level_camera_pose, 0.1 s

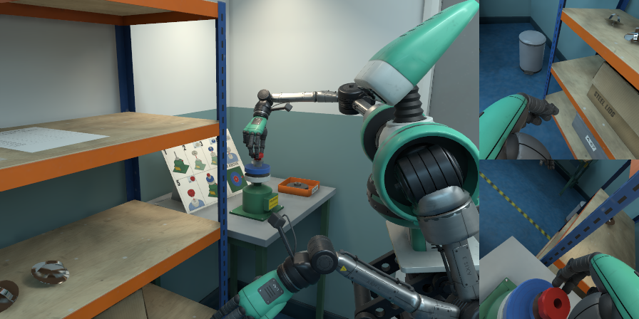R 71 337 1468, 0 100 1, -43 1 -91, 52, tips 15 13 124, 24 80 125, 6 80 125, -10 40 66, -21 40 59. L -7 494 724, -41 71 58, 71 -16 69, 96, tips 15 12 123, 21 -106 124, 4 -106 125, -13 -107 122, -28 -104 102. Base. Camera 569, 0 24 97, 100 0 0
R518584617500600501457501409052t500500500i500500500m500500500r500500500l500500500 L498623431459571558571484569096t500500500i500500500m500500500r500500500l500500500 B500500500

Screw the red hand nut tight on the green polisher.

R517584616500600500504500400049t500503500i500497500m500497500l500499501
